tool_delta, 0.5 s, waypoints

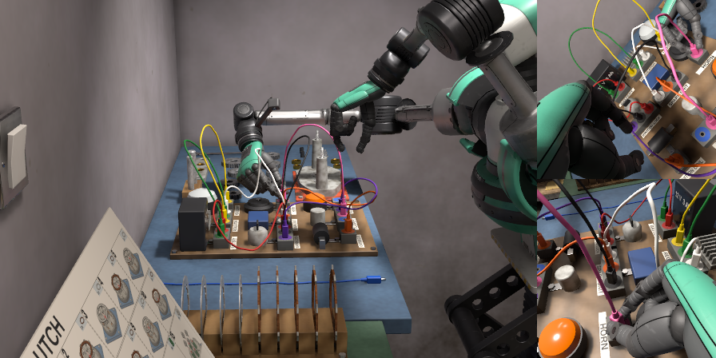R 16 545 1676, 61 75 -27, -45 4 -89, 0, tips 22 35 124, 17 55 124, 7 45 63, -10 43 56, -22 41 51. L 157 390 1493, -3 100 -8, 97 0 -25, 11, tips 15 -28 124, 16 -66 125, 6 -44 74, -10 -40 66, -21 -39 60. Base. Camera 591, 0 29 96, 100 2 0

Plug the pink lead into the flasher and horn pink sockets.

R498500485502500501512t492493500i498511501m500499511r500498510l501498506 L499498494500498503500t499501500i500500500m501500499l500500500 B500501500
